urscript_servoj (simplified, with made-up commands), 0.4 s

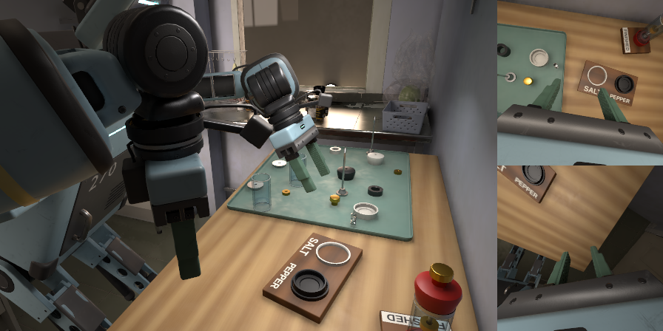R joints 141 66 -86 111 -74 108 -162, 438 -351 1042, 0 0 -100, 49 -87 0, 39. L joints 122 19 -81 100 -114 84 62, 569 1 967, 47 -16 -87, -32 -95 0, 71. Torso joints 358. Base. Camera 579 -619 1272, -22 89 -41, 98 21 -5
right: servoj([2.4615, 1.1600, -1.5001, 1.9410, -1.2845, 1.8869, -2.8226])
right: rq_move(165)
left: servoj([2.1254, 0.3259, -1.4217, 1.7449, -1.9842, 1.4736, 1.0831])
left: rq_move(90)
set_torso([0.358])
set_base([0.000, 0.000, 0.0000])

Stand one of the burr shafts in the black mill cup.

right: servoj([2.4615, 1.1595, -1.5003, 1.9409, -1.2844, 1.8879, -2.8225])
left: servoj([2.1228, 0.5810, -1.3587, 1.7708, -1.9096, 1.4518, 0.8736])
